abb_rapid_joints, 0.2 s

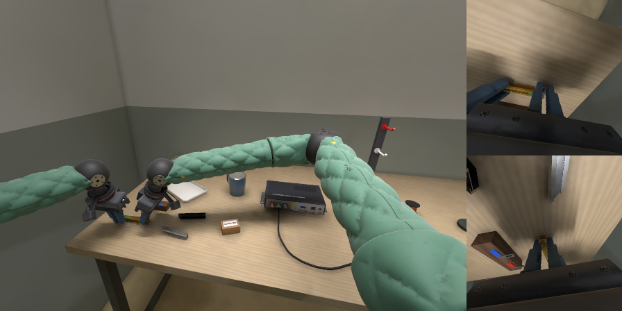R joints 97 42 -102 109 -97 57 -161, 791 -67 819, 27 34 -90, -78 63 0, 13. L joints 89 32 -90 100 81 -76 30, 824 10 823, 20 -16 -97, 63 77 0, 9. Torso joints 496. Camera 144 -47 1293, 80 -47 -38, -50 -87 0
T_ROB_R: MoveAbsJ [96.5,41.8,-101.6,109.3,-96.5,56.9,-161.3], vmax, fine, tool0;
T_ROB_R: g_MoveTo 12.7;
T_ROB_L: MoveAbsJ [89.0,31.6,-90.0,99.6,81.0,-76.2,29.7], vmax, fine, tool0;
T_ROB_L: g_MoveTo 8.8;
Set_torso [496.1];

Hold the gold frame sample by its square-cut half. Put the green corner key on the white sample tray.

T_ROB_R: g_MoveTo 0.5;
T_ROB_L: MoveAbsJ [88.9,31.8,-89.9,99.2,81.2,-76.2,29.1], vmax, fine, tool0;
T_ROB_L: g_MoveTo 0.0;
